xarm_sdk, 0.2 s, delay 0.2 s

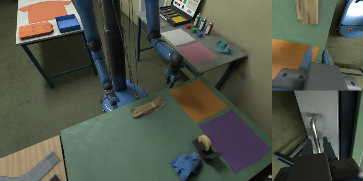R 488 -218 55, 88 0 -47, 47 1 88, 32. L 539 167 259, 0 1 -100, -100 0 0, 30. Base. Camera 1030 -332 1007, -56 28 -78, 42 91 2
right.set_servo_cartesian([487.6, -217.9, 54.9, 118.1, 0.3, 90.2])
right.set_gripper_position(286)
left.set_servo_cartesian([538.6, 166.6, 259.1, 180.0, 0.3, -89.9])
left.set_gripper_position(267)
base.move(0.0, 0.0, 0.0)

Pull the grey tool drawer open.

right.set_servo_cartesian([487.4, -217.8, 54.6, 118.3, 0.3, 90.1])
right.set_gripper_position(0)
left.set_servo_cartesian([538.8, 166.6, 259.0, 180.0, 0.3, -89.9])
base.move(0.1, -0.1, 0.0)
